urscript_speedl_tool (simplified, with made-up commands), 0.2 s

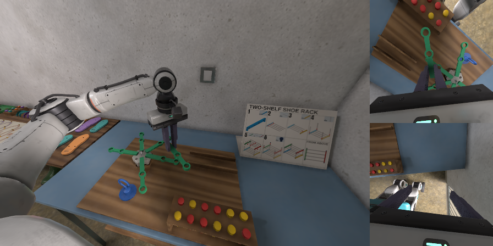R 393 232 -16, 0 100 0, 90 0 -44, 128. L -55 349 361, 1 100 0, -83 1 -56, 17. Base. Camera 552, 0 55 84, 100 0 0

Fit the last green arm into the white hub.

right: speedl(in_tool([0.000, 0.000, 0.000, 0.00, 0.00, 0.00]), a=5)
right: rq_move(0)
left: speedl(in_tool([-0.134, 0.253, -0.002, 0.00, -0.02, 1.94]), a=5)
left: rq_move(255)
set_base([0.000, 0.000, 0.00])
